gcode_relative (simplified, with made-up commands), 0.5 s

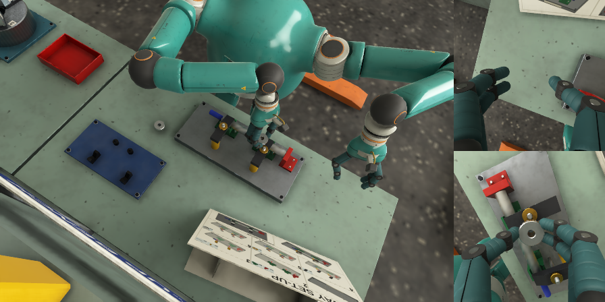R 356 129 998, 11 19 -98, 86 -51 0, 26, tips 0 -21 145, 12 22 146, -12 23 146. L 398 396 1035, 32 16 -93, 9 -99 -14, 55, tips 0 37 146, 12 -36 147, -12 -35 146. Camera 803 106 1766, -43 -7 -90, -36 93 9

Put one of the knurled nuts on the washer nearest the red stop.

T1 G91 G1 X5.5 Y10.6 Z-3.3 A0.0 B0.0 C0.0 S11.3
T2 G91 G1 X0.0 Y0.0 Z0.0 A0.0 B0.0 C0.0 S55.4
